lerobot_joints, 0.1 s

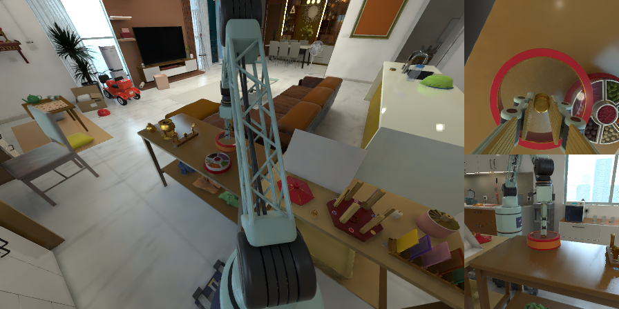R joints 46 47 88 0 44 114, 640 -633 157, 1 -2 -100, -35 94 -2, 27. Torso joints 157. Base. Camera 31 142 796, 46 -61 -64, -80 -60 0
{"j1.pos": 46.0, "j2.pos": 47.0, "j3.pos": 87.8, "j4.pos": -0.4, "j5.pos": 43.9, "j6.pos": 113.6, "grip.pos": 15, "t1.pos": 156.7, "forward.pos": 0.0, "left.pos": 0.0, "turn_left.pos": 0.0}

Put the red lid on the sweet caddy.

{"j1.pos": 44.0, "j2.pos": 44.5, "j3.pos": 93.5, "j4.pos": 0.0, "j5.pos": 42.0, "j6.pos": 115.3, "grip.pos": 10, "t1.pos": 156.6, "forward.pos": 0.0, "left.pos": 0.1, "turn_left.pos": 0.0}
